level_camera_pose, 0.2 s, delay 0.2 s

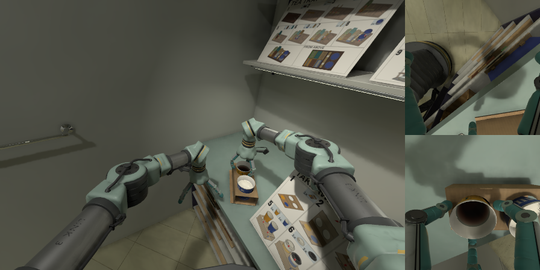R 215 571 565, 0 100 0, -60 0 -80, 84, tips 0 -50 146, 44 26 147, -43 24 147. L -16 622 464, 0 100 1, -16 -1 99, 142, tips 0 109 127, 93 -54 131, -95 -55 129. Base. Camera 655, 0 55 84, 100 0 0
R554643391500600500440500420084t500500500i500500500m500500500 L496655366500600501484499599142t500500500i500500500m500500500 B500500500

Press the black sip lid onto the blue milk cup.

R554639391500600500440500420090t500497500i502501500m497502500 Lt500500501i503498497
